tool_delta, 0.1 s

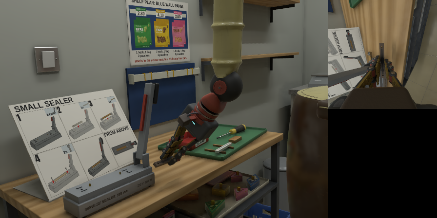R 5 293 870, -53 77 36, 57 64 -51, 13. Camera 380, -1 17 99, 100 5 0

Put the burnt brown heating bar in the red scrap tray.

R559492505515509495494
